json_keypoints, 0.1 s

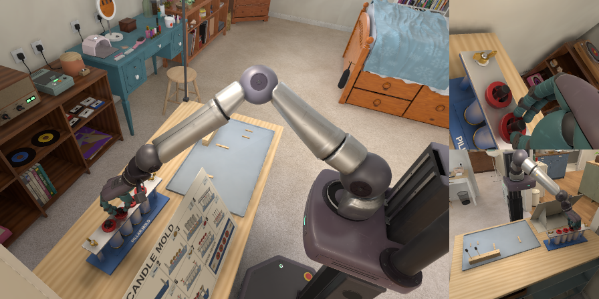R 698 199 152, 2 -1 -100, 85 53 1, 18, tips 15 30 124, 23 63 126, 6 64 125, -10 41 63, -21 39 57. Base. Camera 279 539 891, 20 -69 -70, -93 -35 8
{"arm": {"points": [695.4, 200.3, 272.3, 681.7, 189.4, 152.1, 714.0, 209.4, 152.6], "thumb": [14.7, 30.3, 124.0], "index": [23.5, 63.0, 125.7], "middle": [6.5, 63.7, 125.3], "ring": [-9.8, 40.9, 63.2], "little": [-21.4, 39.2, 56.9]}, "base": [0.0, 0.0, 0.000]}

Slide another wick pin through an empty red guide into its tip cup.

{"arm": {"points": [695.4, 200.6, 272.4, 680.9, 189.3, 152.1, 714.6, 210.1, 152.7], "thumb": [14.8, 29.9, 124.1], "index": [23.5, 64.7, 125.8], "middle": [6.4, 63.9, 125.3], "ring": [-9.8, 39.8, 65.5], "little": [-21.4, 39.2, 58.4]}, "base": [0.0, 0.1, 0.000]}
